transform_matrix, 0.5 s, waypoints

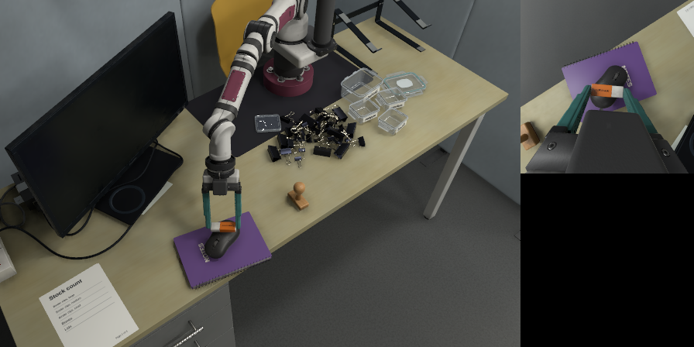R 527 401 78, 24 33 -91, 79 -61 -2, 61. Camera 840 975 1037, -38 -52 -77, -80 60 0
matrix: 0.565 0.789 0.241 0.527 0.716 -0.614 0.332 0.401 0.410 -0.015 -0.912 0.078; gripper: 0.061

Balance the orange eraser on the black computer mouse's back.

matrix: 0.562 0.791 0.242 0.527 0.718 -0.612 0.332 0.402 0.410 -0.013 -0.912 0.068; gripper: 0.080
